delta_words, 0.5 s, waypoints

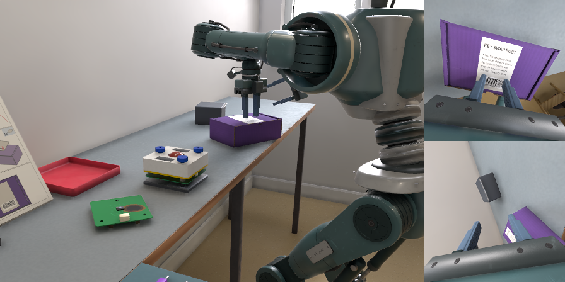R 236 233 1498, -88 42 21, 37 90 -22, 60. L 140 278 1346, 4 100 -4, 81 -1 58, 36. Base. Camera 372, 0 27 96, 100 -2 0

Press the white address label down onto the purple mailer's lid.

R near 1 tipaway 0 L right 10 down 9 near 15 tipaway 1 tipleft 1 B500500500
